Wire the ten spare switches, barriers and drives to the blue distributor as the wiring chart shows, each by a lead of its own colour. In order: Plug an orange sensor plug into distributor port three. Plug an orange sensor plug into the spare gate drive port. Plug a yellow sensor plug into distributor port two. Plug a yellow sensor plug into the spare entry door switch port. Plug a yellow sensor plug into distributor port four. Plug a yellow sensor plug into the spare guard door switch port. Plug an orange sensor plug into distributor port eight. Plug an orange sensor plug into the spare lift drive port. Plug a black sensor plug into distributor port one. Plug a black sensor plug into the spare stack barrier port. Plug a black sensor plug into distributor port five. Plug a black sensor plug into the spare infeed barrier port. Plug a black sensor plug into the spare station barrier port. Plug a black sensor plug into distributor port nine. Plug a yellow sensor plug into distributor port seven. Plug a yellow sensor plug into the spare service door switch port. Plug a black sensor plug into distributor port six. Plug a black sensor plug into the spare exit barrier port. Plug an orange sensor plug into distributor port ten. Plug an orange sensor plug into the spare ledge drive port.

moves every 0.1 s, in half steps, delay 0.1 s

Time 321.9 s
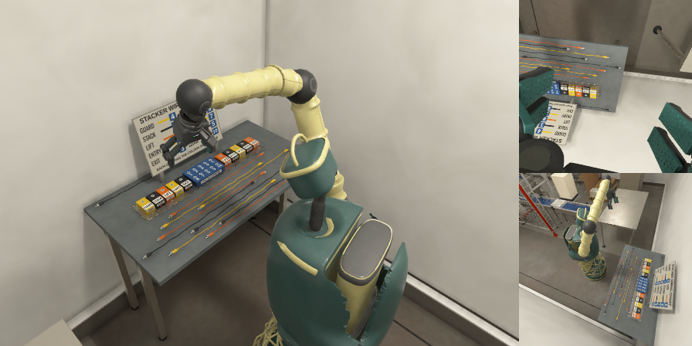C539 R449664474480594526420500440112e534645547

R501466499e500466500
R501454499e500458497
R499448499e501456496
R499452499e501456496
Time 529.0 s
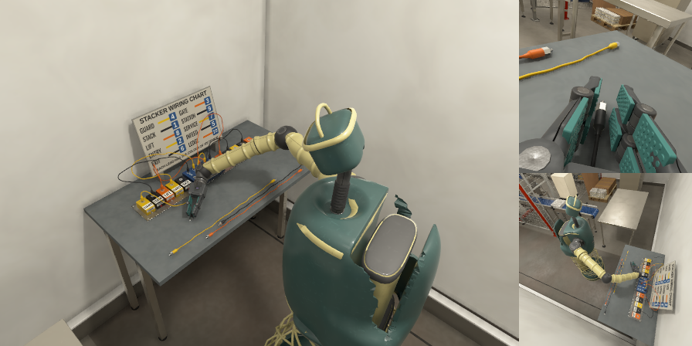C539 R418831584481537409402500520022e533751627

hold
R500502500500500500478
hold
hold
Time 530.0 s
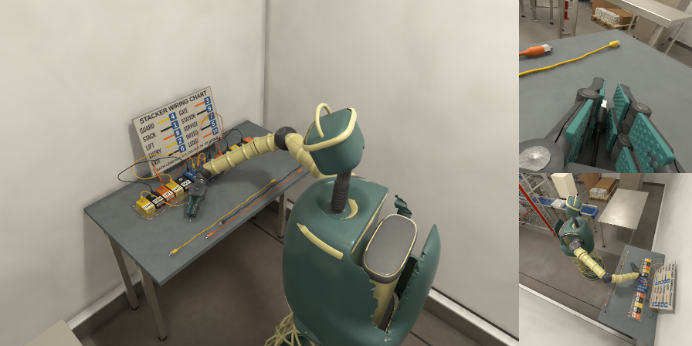C539 R418831585481537409402500520014e533751627

R511418546506496503500e524454515
R512402558517492505500
R513396565529486508500
R515388569537478510500
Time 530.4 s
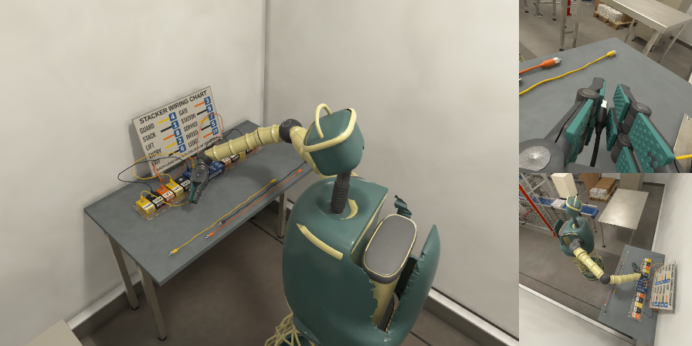C539 R420818593482540410402498519014e538740631

R515390569543476513500e511402500
R515390569547476514500e514402497
R513390570547474514500e515400490
R513388570547474514500e515404487
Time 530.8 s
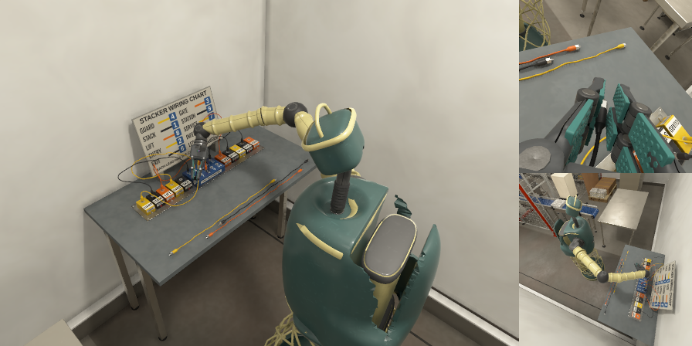C539 R423794608489563423401485502014e542718631

R512388569547476511500e519412485
R512388569548476513500
R513388570547476514500
R513388570547476514500e526424481
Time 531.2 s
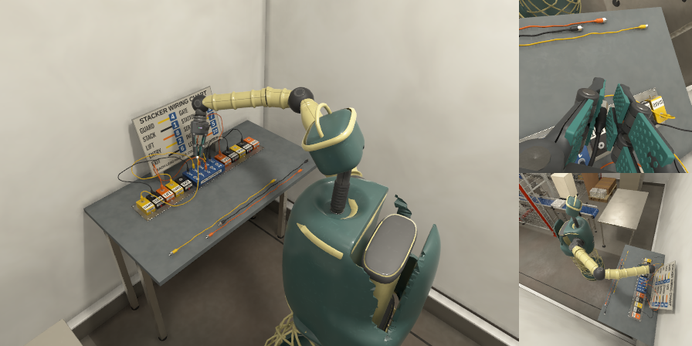C539 R426767626493587451406478474014e547699628

R513388570548476513500e528432482
R513390570548476513500e529434481
R513392570548476513500e533438482
R517414582550474514500e539454488
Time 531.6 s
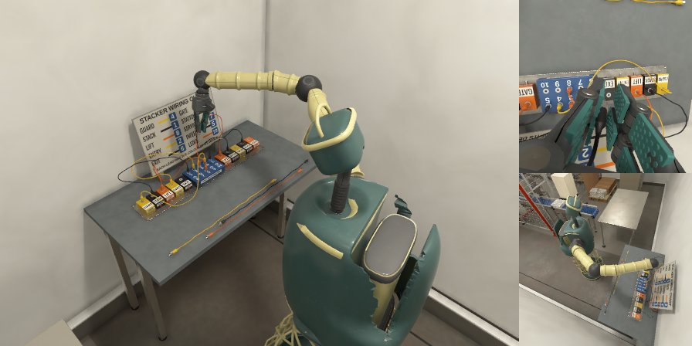C539 R430743642488598482415481451014e553684624

R518444594551474515500e547472497
R521500603549474516500e553498511
R520550598543478513500e552520521
R514594560527486509500e537536524
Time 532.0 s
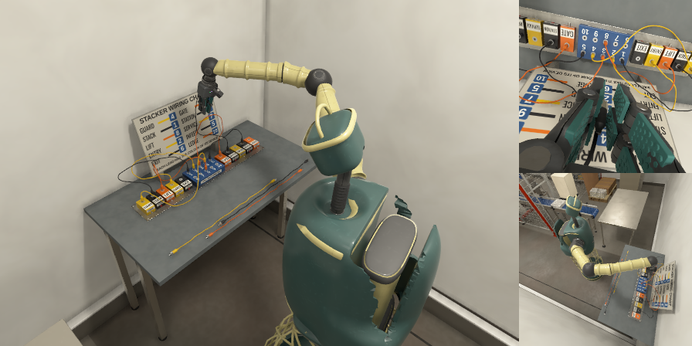C539 R434731662477596515428493431013e563678624

R509620520513494504500e522540521
R507630496e509542520
R505630489e502542518
R507632490e498544517
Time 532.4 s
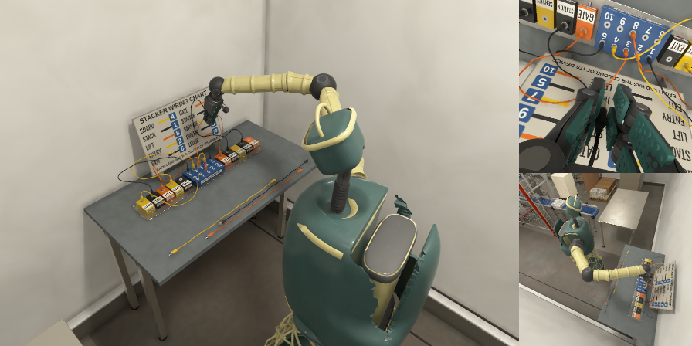C539 R436755670472593526433500426013e568686629

R508632491e493546516
R507630493e490544513
R508626491e486544512
R507612490e488542510
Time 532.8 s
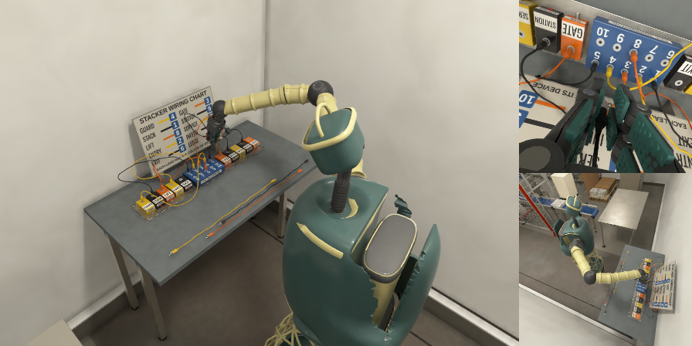C539 R438785669472593526432500426013e566696632

R505596491
R504570496
R501544496500498500500
R501518496
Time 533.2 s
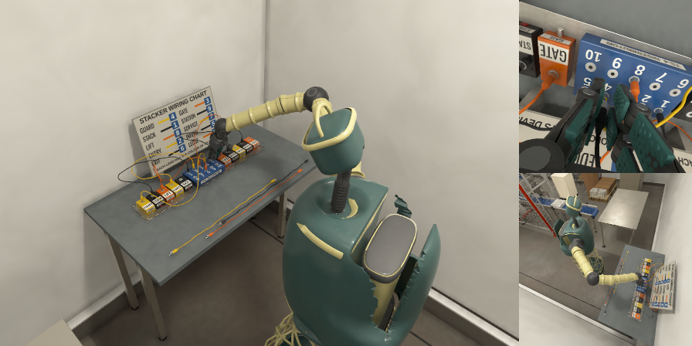C539 R439806667472593526432500426013e563703634

hold
hold
hold
hold
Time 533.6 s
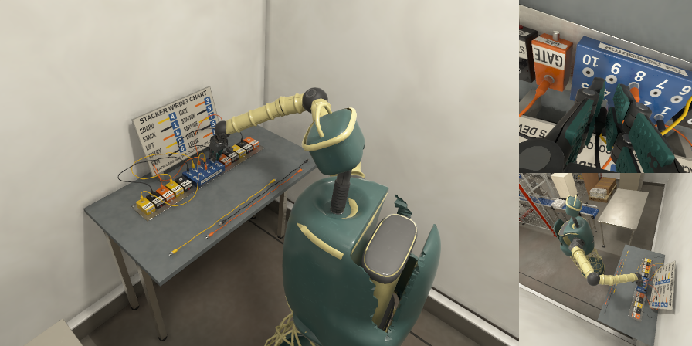C539 R439809667472593525433500426013e562704634

hold
R494520495
R487542490e480522501
R490548493
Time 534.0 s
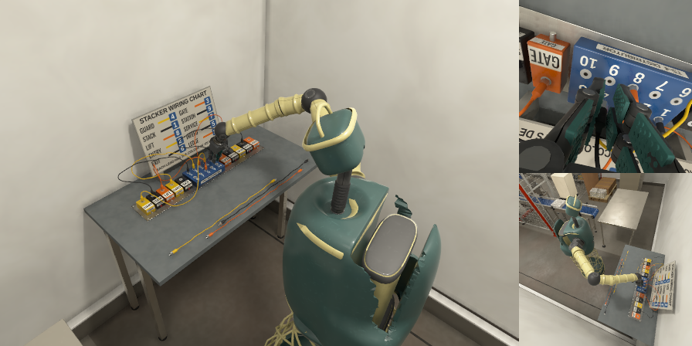C539 R438812666472593525433500426013e561705634

R497538497
R501526499
R501516496
R500510497499500499500
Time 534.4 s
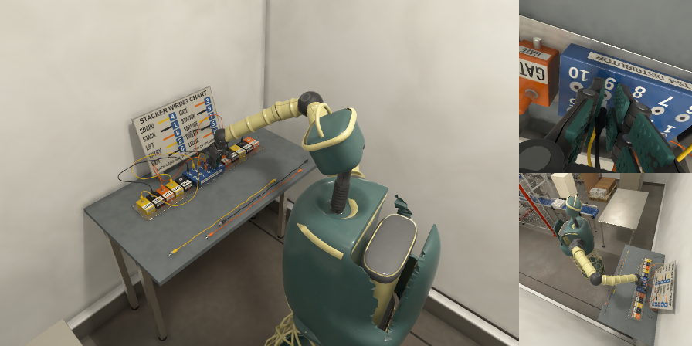C539 R437820666472593525433500426013e558709634

R500506497497500497500
R500502497491500492500
R500502497487500485500
R501502496482500481500
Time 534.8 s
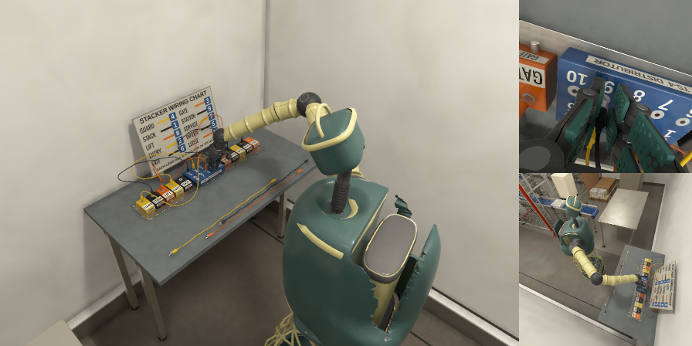C539 R437821666476595522433500426014e556710634

R503502494482500481500
R504506496487500488500
R503512497494500495500e493518502
R503514500
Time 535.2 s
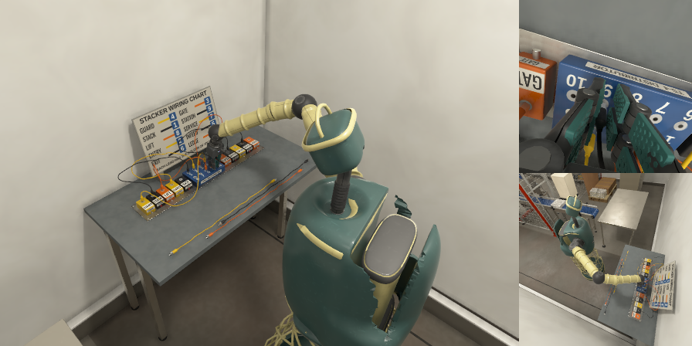C539 R438821666486598513433500426014e551712633

R501514501
R499518501
R499524501
hold
